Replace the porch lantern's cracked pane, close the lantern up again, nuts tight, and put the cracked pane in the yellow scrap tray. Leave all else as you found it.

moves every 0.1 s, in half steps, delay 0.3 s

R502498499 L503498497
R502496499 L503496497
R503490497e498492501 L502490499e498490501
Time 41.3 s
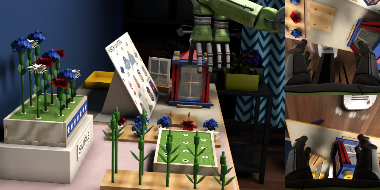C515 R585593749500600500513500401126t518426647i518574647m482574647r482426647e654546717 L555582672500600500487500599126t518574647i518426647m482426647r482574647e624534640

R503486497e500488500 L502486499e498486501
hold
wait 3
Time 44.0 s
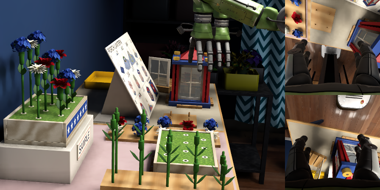C515 R585592748500600500513500401126t518426647i518574647m482574647r482426647e659546736 L555580672500600500486500599126t518574647i518426647m482426647r482574647e627535650

R486500449498496501500 L500498445498494501500 B496484489
R489498452498496501500 L502498445500494500500 B496484489
R490498454500496500500 L501498448500496500500 B496484489
R490498454500496500500 L499498451500496500500 B496484489
R488498456498496501500 L500500453 B497485490
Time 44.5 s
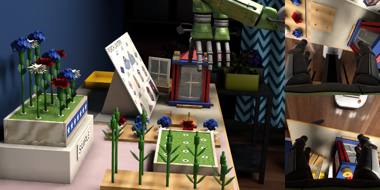C515 R584592748500600500513500401126t518426647i518574647m482574647r482426647e660547745 L555580672500600500486500599126t518574647i518426647m482426647r482574647e629535656

R489498458498496501500 L500500454500496500500 B497486491
R490498460500496500500 L498500455 B497487491
R492500461500496500500 L499498457498496501500 B497488492
R491498464 L502498462 B498489492
R493498467499498503500e489496493 L501498465500498500500 B498490493
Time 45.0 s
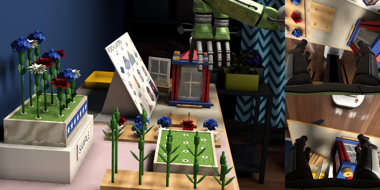C515 R585591749500600500513500401126t518426647i518574647m482574647r482426647e659547753 L556580672500600501487499599126t518574647i518426647m482426647r482574647e630536661

R493498472498496501500e492496493 L501500469500498500500 B498491494
R496500477500496500500e490498494 L500500472 B498492495
R497500479e490500494 L502500476500498500500 B498493495
R496498481e492500495 L502498480 B499494496
R498498485e493500497 L502498485500498500500 B499495497
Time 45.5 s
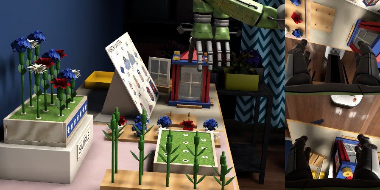C515 R585592748500600500513500401126t518426647i518574647m482574647r482426647e659546758 L555580672500600500487500599126t518574647i518426647m482426647r482574647e630535665

R499498491e495500499 L501498490 B499497498
R500498496500498500500e497500499 L501498495 B499498498
R502498496e497500499 L502498496
Re497500499
hold
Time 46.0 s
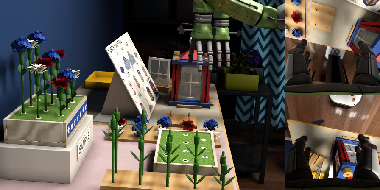C515 R585592749500600500513500401126t518426647i518574647m482574647r482426647e659546760 L556580672500600500487500599126t518574647i518426647m482426647r482574647e631535667

hold
hold
R502496499 L503498501500498500500t500499500i500501500m500501500r500499500
R501480490t500506500i500494500m500494500r500506500 L506496501500488500500t500494500i500506500m500506500r500494500
R499460479t500512500i500489500m500489500r500511500 L510494501500478500500t500488500i500512500m500512500r500488500
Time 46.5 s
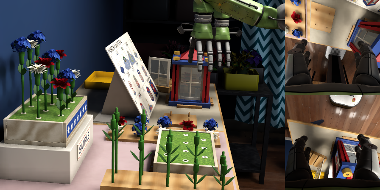C515 R585592749500600500514500401126t518426647i518574647m482574647r482426647e659546760 L555580672500600500487500599126t518574647i518426647m482426647r482574647e631535668

R491436466500502500500t500511500i500489500m500489500r500511500 L515492502500462500500t500489500i500512500m500512500r500488500
R480420456500506500500t500509499i500490499m500490499r500511499 L518490503500450500500t500491500i500511500m500511500r500489500
R465414451500510500500t500506500i500489500m500489500r500511500 L521488504500440500500t500494500i500511500m500511500r500489500
R454414451500514500500t500505500i500489500m500489500r500511500 L523488502500434500500t500495500i500511500m500511500r500489500
R447416453500518500500t500505500i500488500m500488500r500512500e460466485 L523488502500432500500t500495500i500511500m500511500r500489500e517492501
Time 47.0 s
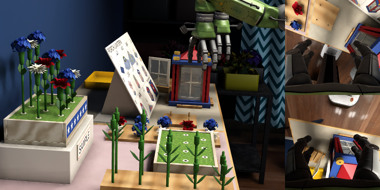C515 R583581743500600500512500401108t518438647i518562647m482562647r482438647e657542759 L557579673500600500466500594107t518562647i518439647m482439647r482561647e632536668

R445420452498520501500t500507500i500489500m500489500r500511500 L524488504499430498500t500493500i500511500m500511500r500489500
R440420452499518498500t500508500i500489500m500489500r500511500 L525486506499430498500t500492500i500511500m500511500r500489500
R436426457500516500500t500508500i500488500m500488500r500512500 L524488504500434500500t500491500i500512500m500512500r500488500
R426452475499512503500t500509500i500488500m500488500r500512500 L519488505500442500500t500491500i500512500m500512500r500488500
R418480496t500509500i500488500m500488500r500512500 L518490503500450500500t500491500i500512500m500512500r500488500
